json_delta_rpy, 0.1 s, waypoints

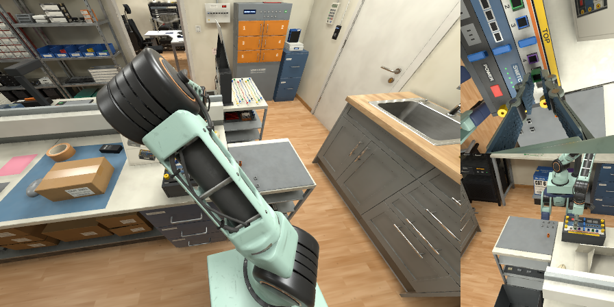R 518 127 148, -1 -1 -100, 100 -7 -1, 16. Base. Camera -2 118 676, 67 -14 -72, -21 -98 0

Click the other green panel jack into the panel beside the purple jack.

{"arm": {"position": {"x": -0.4, "y": 0.0, "z": -11.7}, "rotation": {"roll": 0.2, "pitch": 0.0, "yaw": 0.2}, "grip": 0.00}, "base": {"forward": 0.3, "left": -0.2, "turn_left": 0.0}}
